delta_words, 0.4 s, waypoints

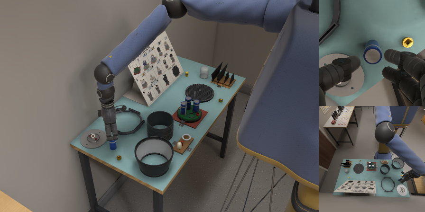R -236 1203 1210, 0 100 0, 23 0 -97, 35, tips 0 -29 176, 15 28 178, -15 28 178. Base. Camera 2070, 0 65 76, 100 0 0

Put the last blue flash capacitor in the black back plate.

R right 1 down 38 away 1 tipaway 0 open 15t500492500i500508500m500508500 B500500500
